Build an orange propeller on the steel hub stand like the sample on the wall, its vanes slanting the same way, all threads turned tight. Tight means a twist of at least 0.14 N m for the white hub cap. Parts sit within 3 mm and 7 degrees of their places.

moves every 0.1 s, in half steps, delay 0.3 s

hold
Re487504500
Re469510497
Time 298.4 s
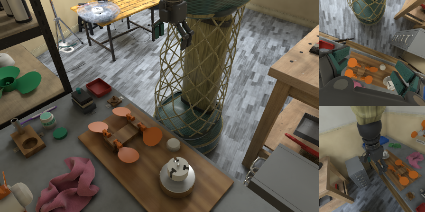C544 R510608447500600500576500436112e475454509

Re458516497
Re467514498
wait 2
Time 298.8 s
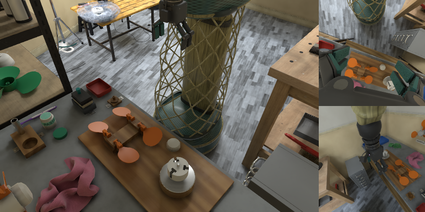C544 R511608447500600500576500436112e469456509

hold
B504500503
B515500510
B529501520
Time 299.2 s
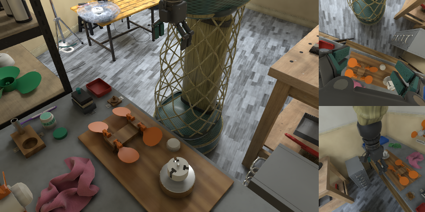C544 R511608447500600500576500436112e467457509

B541501528
R499506491 B548501532
B551502535
B550502534
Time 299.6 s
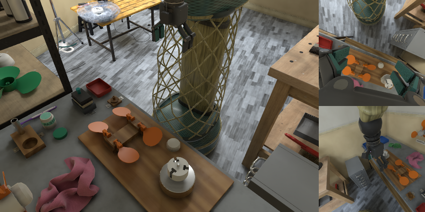C544 R510608437500600499580500440112e464457495

B544501528
B533501521
B520500513
R502496507
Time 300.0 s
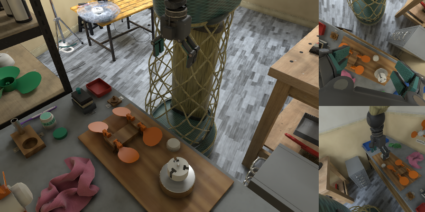C544 R511609416500600500585500448112e460457470

hold
hold
hold
hold
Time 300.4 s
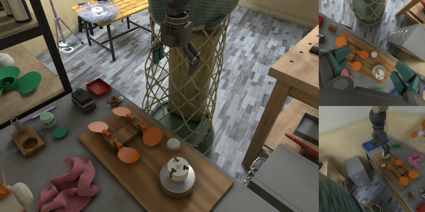C544 R512608411500600500587500450112e459457464

Re490504498
Re471514493
Re453522489
R498500499e447526487
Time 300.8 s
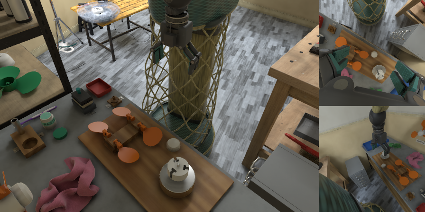C544 R512609411500600500587500450112e458457464

Re445530486
R500502500500498500460e447532487
R494514500497490501460e452536484
R483528494495478502460e472530483
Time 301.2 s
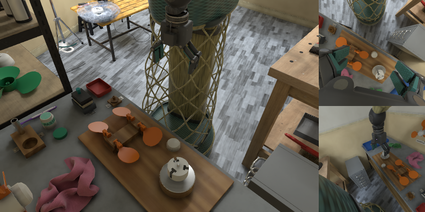C544 R512608411500600500587500450112e447462461

R470548489490464505460e489526483
R463564486485450505460
R455580483482438504462
R446590480480430503500e496534475
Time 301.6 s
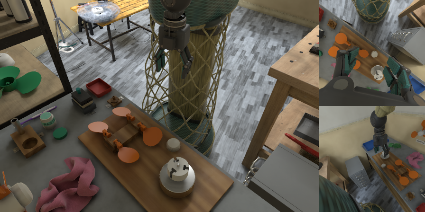C544 R508615410499600495594500465061e440469458

R444594479478426500500e486542474
R443594481478426496500e475550476
R446592484479426494500e446568480
R448592485481428493500e414590485
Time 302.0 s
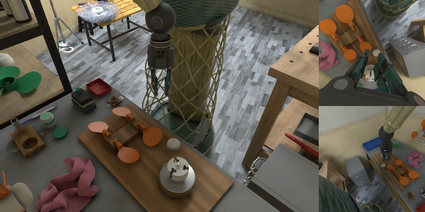C544 R497634405503598481599500515023e438478452

R456586488486440493500e410594490
R466576489490456492500e426586492
R482558496493474495500e449566494
R494538498496490499500e467550496
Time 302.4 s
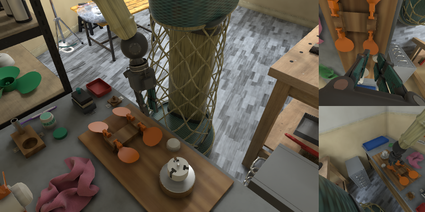C544 R486653401521594474579500562023e424495448

R500520500e481528499
R498508499e494510500
Re496504500
hold
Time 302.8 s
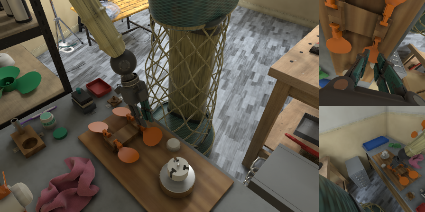C544 R484663401526593474570500571023e417506447

hold
R504516501499500497500
R506530500
R503534499e485542494
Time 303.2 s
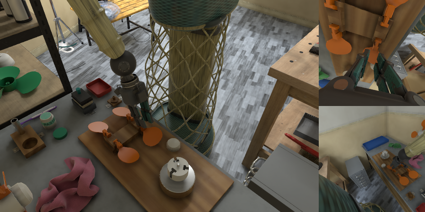C544 R484663400526593474571500571023e416506447

R503530499e491536495
R504522500e491530496
R502512501e494514500
Re496508500
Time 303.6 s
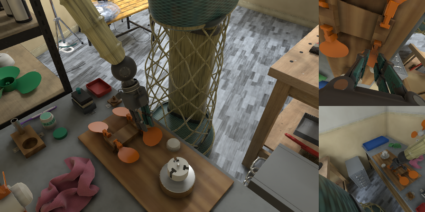C544 R484670400527593474571500571023e413515446

hold
hold
R502500501500500500485
R500500500
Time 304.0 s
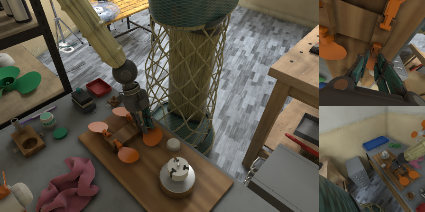C544 R485671400527593474571500571023e411517446

hold
hold
hold
hold
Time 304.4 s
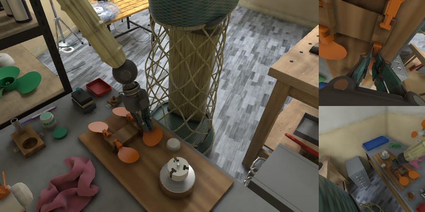C544 R485671400527593473571500571013e411517446

R502486501e508482501
R502468501e514464503
R500452500e519446507
R501440498e526432510
R502422494500504500500e539408515
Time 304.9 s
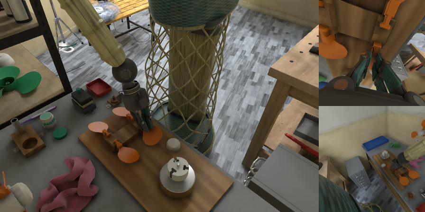C544 R485668400527593473571500571013e412514447

R504406484500510500500e555394518
R514418456500532500500e547424511
R525444422498558499500e529478496
R531474394498576499500
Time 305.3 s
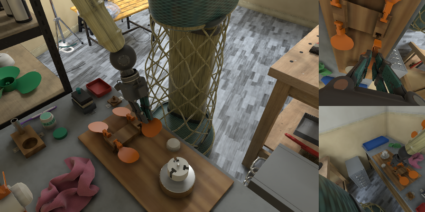C544 R485652399526592472573500568013e420495450

R533494382498586499500
R535500378496592500500
R536500381495592502500
R536500381495590502500e590562448
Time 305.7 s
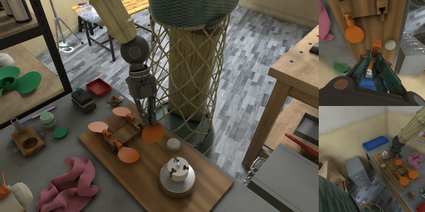C544 R491644378509592463598499522013e428496446

R536500386495586502500e588570452
R531502400495576502500e564586460
R524506424495560502500e537594469
R513516454496538500500e515586478
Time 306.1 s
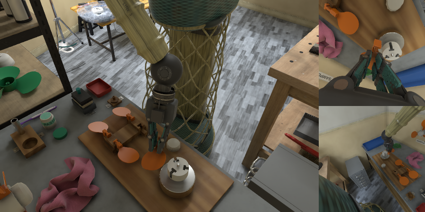C544 R499644353482592464590500455013e445510435

R504524478497518501500e507558488
R501520492497506501500e504528495
R501508498
R498502499
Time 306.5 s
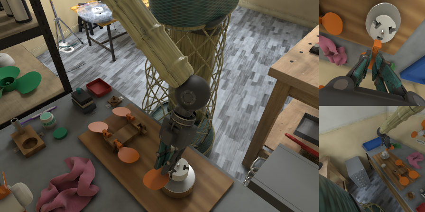C544 R503647341471591471571500430013e450527430

hold
hold
hold
hold
